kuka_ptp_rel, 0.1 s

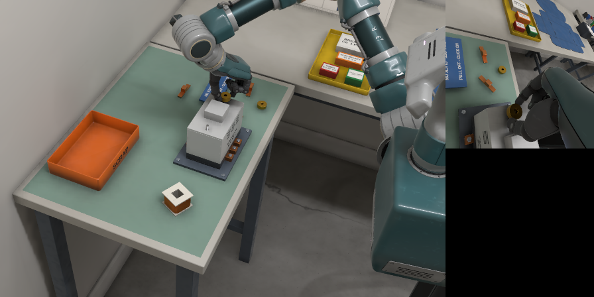R joints 138 36 -144 98 122 -105 173, 452 -275 125, 1 0 -100, -72 -69 0, 12, tips 14 26 125, 15 63 125, 6 43 74, -10 41 66, -21 39 59. Torso joints 528. Base. Camera 295 740 977, 11 -70 -71, -97 -22 7

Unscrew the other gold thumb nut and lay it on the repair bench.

PTP_REL {A1 0.10, A2 0.07, A3 0.10, A4 0.12, A5 -0.19, A6 -0.03, A7 -0.38}
GRIP(0.0)
SET_thumb({thumb_x 0.9, thumb_y 6.1, thumb_z -2.7})
SET_index({index_x 0.9, index_y -5.1, index_z -2.5})
SET_little({little_x 0.2, little_y 0.0, little_z -1.2})
